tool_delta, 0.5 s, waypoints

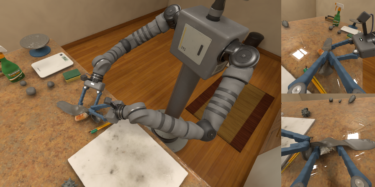R -238 682 433, -29 62 -73, -93 0 36, 60. L -188 633 402, -86 42 30, 33 0 94, 0. Camera 1621, 6 77 63, 100 -7 0

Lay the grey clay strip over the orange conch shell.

R500500500500500500482 L500500500500500500540
